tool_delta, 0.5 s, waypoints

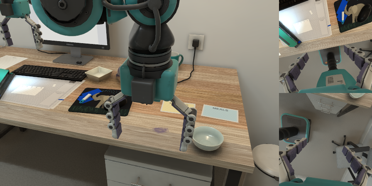R 17 292 340, 1 100 5, 96 0 -28, 116. L -415 259 812, 0 100 0, 96 0 -28, 116. Camera 520, 0 49 87, 100 1 0

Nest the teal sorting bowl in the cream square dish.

R622552535500523500500 L487446500500500500500
